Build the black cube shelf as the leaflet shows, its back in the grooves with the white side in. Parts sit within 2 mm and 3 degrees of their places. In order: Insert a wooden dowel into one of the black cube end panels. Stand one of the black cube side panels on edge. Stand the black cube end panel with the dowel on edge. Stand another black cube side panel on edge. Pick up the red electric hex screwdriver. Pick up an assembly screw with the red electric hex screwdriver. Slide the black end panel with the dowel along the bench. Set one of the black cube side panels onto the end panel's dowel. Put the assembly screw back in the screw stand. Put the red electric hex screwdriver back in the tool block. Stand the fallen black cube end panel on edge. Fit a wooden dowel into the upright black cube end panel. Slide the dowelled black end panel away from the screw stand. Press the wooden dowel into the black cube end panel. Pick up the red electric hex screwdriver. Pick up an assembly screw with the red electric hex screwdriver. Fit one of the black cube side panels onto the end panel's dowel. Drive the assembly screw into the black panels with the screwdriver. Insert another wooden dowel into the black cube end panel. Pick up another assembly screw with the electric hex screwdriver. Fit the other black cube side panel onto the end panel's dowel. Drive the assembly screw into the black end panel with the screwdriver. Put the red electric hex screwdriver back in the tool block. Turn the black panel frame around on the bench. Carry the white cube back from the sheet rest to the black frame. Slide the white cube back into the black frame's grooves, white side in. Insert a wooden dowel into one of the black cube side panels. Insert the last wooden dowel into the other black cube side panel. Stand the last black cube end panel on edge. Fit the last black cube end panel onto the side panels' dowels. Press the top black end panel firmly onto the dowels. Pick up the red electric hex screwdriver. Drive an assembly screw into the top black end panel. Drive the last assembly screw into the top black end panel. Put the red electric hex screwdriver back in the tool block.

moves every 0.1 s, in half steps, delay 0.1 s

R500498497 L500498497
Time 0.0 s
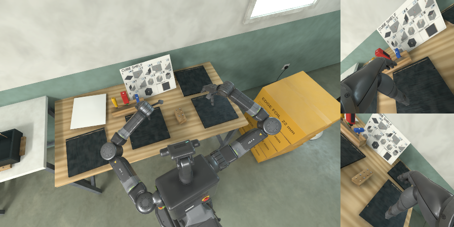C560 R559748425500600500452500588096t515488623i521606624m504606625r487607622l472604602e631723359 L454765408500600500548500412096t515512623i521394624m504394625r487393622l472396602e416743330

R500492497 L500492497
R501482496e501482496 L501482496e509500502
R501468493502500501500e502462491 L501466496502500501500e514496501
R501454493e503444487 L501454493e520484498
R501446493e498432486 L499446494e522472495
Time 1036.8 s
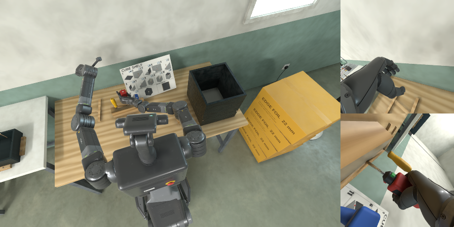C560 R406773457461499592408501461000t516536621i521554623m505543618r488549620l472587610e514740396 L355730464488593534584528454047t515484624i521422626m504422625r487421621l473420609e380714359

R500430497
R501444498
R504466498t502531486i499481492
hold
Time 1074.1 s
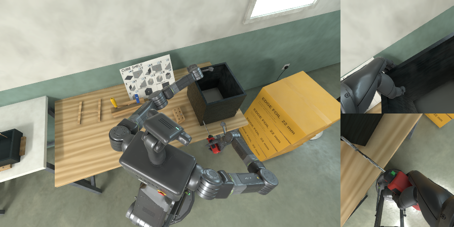C560 R561805361415549482544586527000t519538619i520551621m506531598r490537610l476547600e611735289 L543755485514596524522521405047t515484624i521422626m504422625r487421621l473420609e478721401

R495500509
R495500506
R495498506
hold
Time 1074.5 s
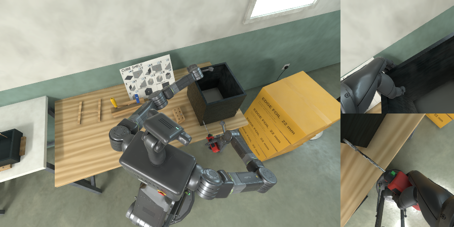C560 R561805363415549482544586527000t519538619i520551621m506531598r490537610l476547600e610736291 L543755485514596524522521405047t515484624i521422626m504422625r487421621l473420609e478721401

hold
hold
hold
hold
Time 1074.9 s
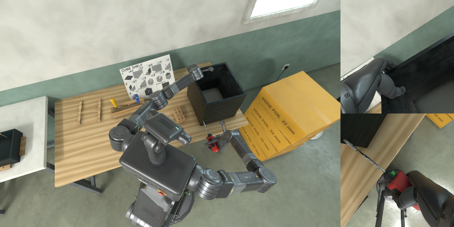C560 R560805363415549482544586527000t519538619i520551621m506531598r490537610l476547600e610736291 L543755485514596524522521405047t515484624i521422626m504422625r487421621l473420609e478721401

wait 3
R499498502501498498500 L497498497
L497498495
L498500493
R497496500 L498500493
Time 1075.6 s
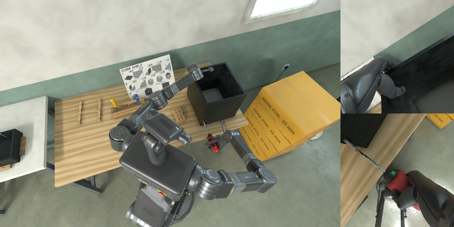C560 R561806363415550482544585527000t519538619i520551621m506531598r490537610l476547600e610736291 L543755484514596524522521405047t515484624i521422626m504422625r487421621l473420609e478721401

R496496502
R496496505 L498498496
L497498495
R497494507 L498498493
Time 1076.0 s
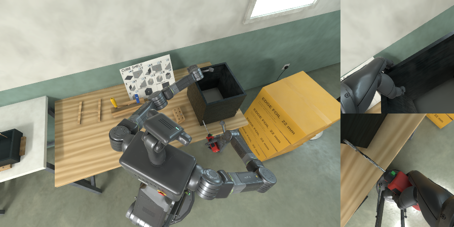C560 R561806363415550482544585527000t519538619i520551621m506531598r490537610l476547600e610736291 L543755484514596524522521405048t515484624i521422626m504422625r487421621l473420609e478721401

R495494509 L497500495
L498500496
R494494511 L498500496i500503499
hold
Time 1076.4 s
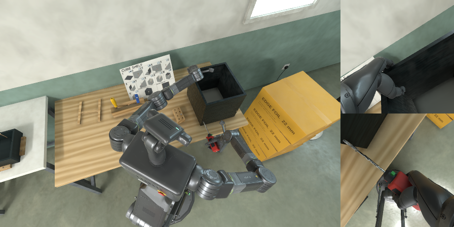C560 R561806363415550482544585527000t519538619i520551621m506531598r490537610l476547600e610736292 L544756483514596525522521405050t515484624i521419626m504420626r487421621l473420609e477722401

R494494511 Li499505499r501500501
R494494511
R496494512 L499498494i499506500m501503499
R496494512 Li500507500r500501500
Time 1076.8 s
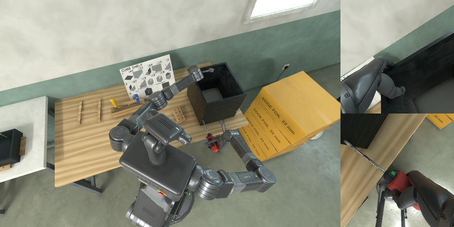C560 R560806364415550483545585527000t519538619i520551621m506531598r490537610l476547600e610736292 L543756483514596525522521405050t515484624i521419625m504420626r488420622l473419609e477722401

R496494512
Li500508499m500504499r500502499
R496494512 Li499509499m500505499
R496494512
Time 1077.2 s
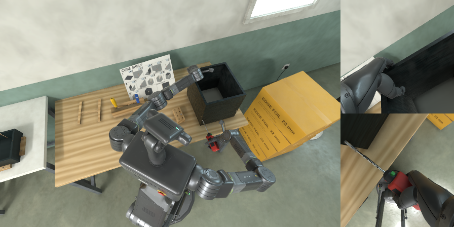C560 R560806364415550483545585528000t519538619i520551621m506531598r490537610l476547600e610737292 L543756483514596524522521405051t515484624i521418625m505420625r488420622l473419609e477722401

R496492512 Li499510499
R496492512 L500498490m500505499
Li499511499m499506499
Lr499502500
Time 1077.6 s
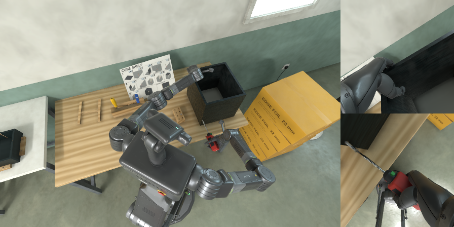C560 R560806365415550482545585528000t519538619i520551621m506531598r490537610l476547600e610737293 L543756483514596525522521405050t515484624i521419625m504420625r488420621l473419609e477722401

Li499512499
Li500513499m500507499r500503500
hold
Li500514499
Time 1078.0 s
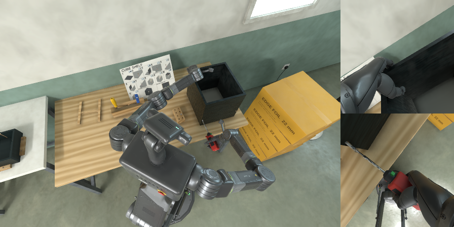C560 R560806365416551482545585528000t519538619i520551621m506531598r490537610l476547600e610737293 L543756483514596525522521405050t515484624i521419625m504420625r487421622l473419609e477722401

Lm500507499
Li499514498
hold
Li499514498
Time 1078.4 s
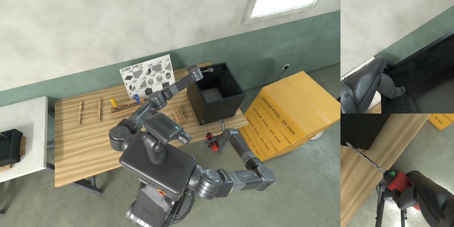C560 R560806365416551482545585528000t519538619i520551621m506531598r490537610l476547600e610737293 L543756483514596525523521405049t515484624i521420626m504421626r487422622l473419609e477722401

Li499514498
hold
Lm501506498
Li500514498r500501499
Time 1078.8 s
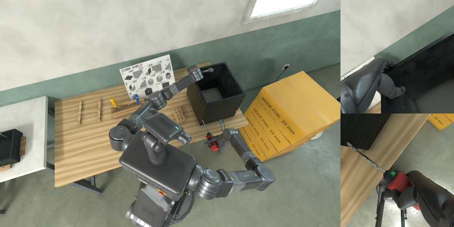C560 R560806366416551482545585528000t519538619i520551621m506531598r490537610l476547600e610737293 L543756483514596525523521405048t515484624i521421626m504422626r487422622l473419609e477722401

hold
Li500514498
R496494505 Lr500499500
Lm500505499
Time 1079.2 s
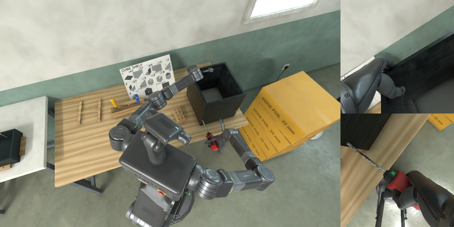C560 R560806366416551482545585528000t519538619i520551621m506531598r490537610l476547600e610737293 L543756483514596525523521405048t515484624i521422626m504423625r487422621l473419609e477722401

hold
R496494505499498502500 Li499514497
Lm500504499
hold
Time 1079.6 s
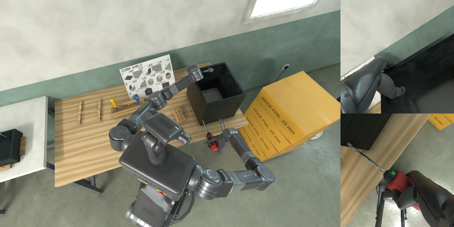C560 R560806366416551482546585528000t519538619i520551621m506531598r490537610l476547600e610737294 L543756483514596525523521405047t515484625i521422625m504423625r487422621l473419609e477722401

Li500513498
hold
Lm500503500
hold
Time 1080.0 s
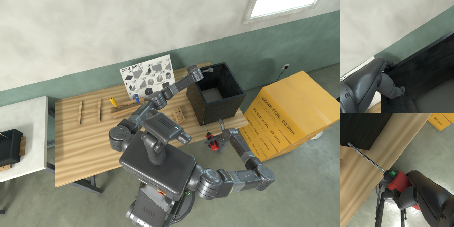C560 R560806366416551482546584528000t519538619i520551621m506531598r490537610l476547600e610737294 L543756483514596525523521405047t515484625i521422625m504423625r487422621l473419609e477722401

Lm500502500
Li500512498
hold
hold
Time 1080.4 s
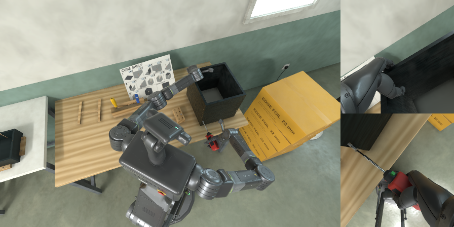C560 R560806366416551482546584528000t519538619i520551621m506531598r490537610l476547600e609737294 L543756483514596525523521405047t515484625i521422625m504423625r487422621l473419609e477722401

Lm500501500
hold
Li499512499
hold
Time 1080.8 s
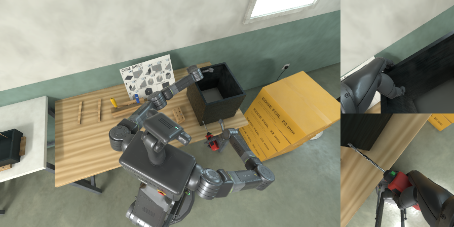C560 R560806366416551482546584528000t519538619i520551621m506531598r490537610l476547600e609737294 L543756483514596525523521405047t515484625i521422625m504423625r487422621l473419609e477722401

Li500511499
Lm500501499
Lm500500499
Li500511498
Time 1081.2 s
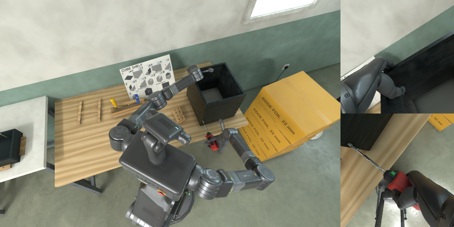C560 R560806366416551482546584528000t519538619i520551621m506531598r490537610l476547600e609737294 L543756483514596525523521405047t515484625i521422626m504422625r487422621l473419609e477722401

hold
hold
hold
Lm501500501
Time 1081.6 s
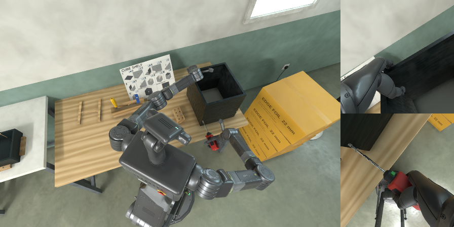C560 R560806366416551482546584528000t519538619i520551621m506531598r490537610l476547600e609737294 L543756483514596525523521405047t515484625i521423625m504422625r487422621l473419609e477722401

Li500510499
hold
hold
Li500510498m499500500
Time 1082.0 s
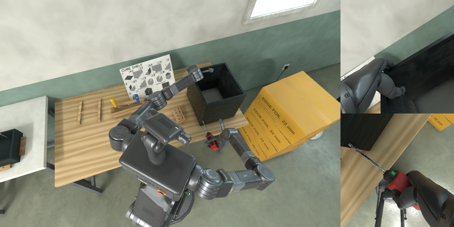C560 R560806366416552481546584528000t519538619i520551621m506531598r490537610l476547600e609737294 L543756483514596525523521405048t515484625i521422626m505422626r487422621l473419609e477722401

hold
hold
Li500509499
hold
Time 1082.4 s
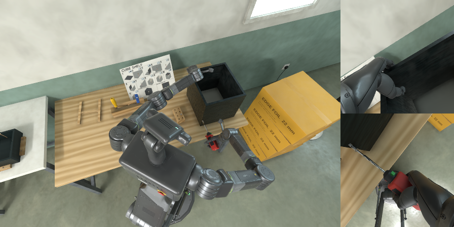C560 R560806366416552481546584528000t519538619i520551621m506531598r490537610l476547600e609737294 L543756483514596525523521405048t515484625i521422625m504422626r487422621l473419609e477722401

hold
hold
hold
hold
